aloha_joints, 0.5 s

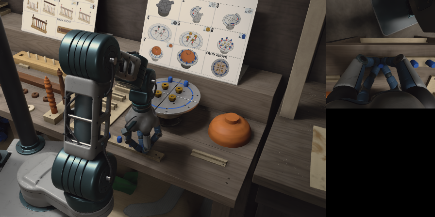R joints 27 -101 11 125 0 44 -39, 296 219 32, 0 0 -100, -38 92 0, 12, tips 0 -15 157, 15 0 157, 0 16 158, -16 0 157. Torso joints 572. Base. Camera 424 -576 786, -6 80 -60, 100 8 0
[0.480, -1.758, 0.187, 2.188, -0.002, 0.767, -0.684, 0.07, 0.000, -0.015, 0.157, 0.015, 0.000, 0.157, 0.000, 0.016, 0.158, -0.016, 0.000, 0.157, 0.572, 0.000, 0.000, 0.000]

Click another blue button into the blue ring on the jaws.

[0.445, -1.710, 0.081, 2.085, -0.003, 0.976, -0.695, 0.00, 0.000, 0.001, 0.149, -0.007, 0.000, 0.144, 0.000, -0.008, 0.143, 0.005, 0.000, 0.145, 0.572, 0.000, 0.000, 0.000]
